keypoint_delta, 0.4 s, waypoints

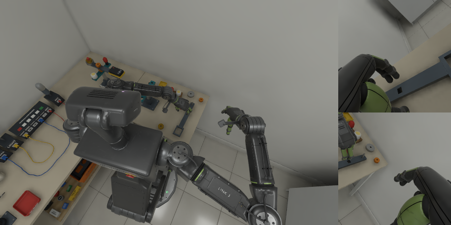R 287 712 332, 0 100 0, 2 0 100, 96, tips 15 -12 123, 23 106 124, 6 106 125, -10 40 66, -21 39 60. L 88 937 518, 6 99 15, -95 1 32, 52, tips 15 -13 124, 23 -80 126, 6 -80 125, -10 -40 66, -22 -39 60. Base. Camera 1017, -1 88 48, 100 1 0

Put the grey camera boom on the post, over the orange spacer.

R500500500t500500500i500500500m500500500r500500500l500500500 L522524487505499513505500490t500500500i500500500m500499500r500500500l500500500 B500500500
